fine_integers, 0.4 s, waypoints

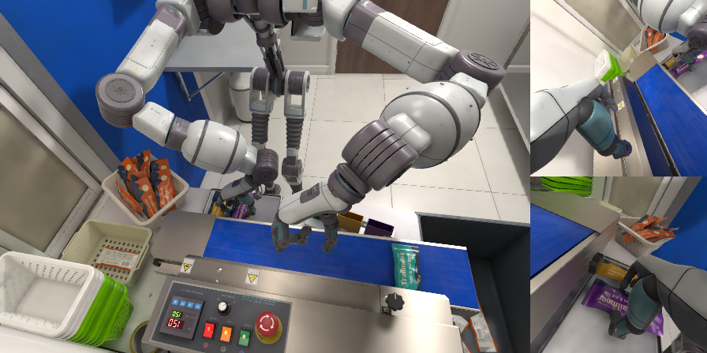R 551 42 24, 21 2 -98, 10 -99 1, 33, tips 22 20 142, 24 92 138, 9 55 83. L 747 345 356, 31 8 -95, -27 96 0, 51, tips 21 -10 153, 21 -108 155, 9 -54 92. Base. Camera 985 414 916, -55 -29 -79, -32 94 -12
55063,4230,2361,-31143,-1617,-3316,3274,2194,2042,14172,2413,9221,13822,893,5490,8284,74685,34535,35583,-3879,27930,563,5065,2130,-981,15346,2143,-10765,15498,886,-5406,9242,0,0,0

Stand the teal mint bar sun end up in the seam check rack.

53262,3994,5768,-31178,-1414,-3256,1798,2306,2952,13948,2501,8474,13600,894,5591,7935,68477,46911,32310,-2460,28296,291,4849,2152,-1097,15345,2178,-10511,15500,886,-5406,9343,-10,5,1
